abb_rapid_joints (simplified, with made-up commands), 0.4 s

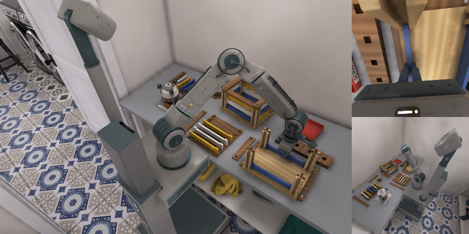R joints 15 48 -46 103 45 49 6, 409 -376 41, 0 0 -100, -100 -4 0, 9. Torso joints 542. Base. Camera -329 -557 975, 45 57 -69, 70 -71 -13
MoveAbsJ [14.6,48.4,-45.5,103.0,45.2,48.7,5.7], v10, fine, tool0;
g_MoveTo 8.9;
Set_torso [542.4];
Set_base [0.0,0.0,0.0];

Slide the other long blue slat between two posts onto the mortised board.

MoveAbsJ [14.5,48.4,-45.5,103.1,45.1,48.7,5.7], v10, fine, tool0;
g_MoveTo 25.9;
